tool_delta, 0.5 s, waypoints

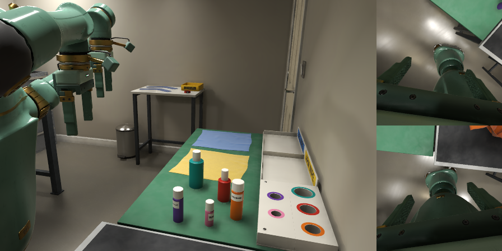R -246 174 617, 0 100 0, 7 0 -100, 110. L -262 141 873, 0 100 0, 7 0 -100, 110. Base. Camera 1316, 0 28 96, 100 -1 0

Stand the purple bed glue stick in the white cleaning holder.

R500500500500500500500 L500499500500500500500 B553617457
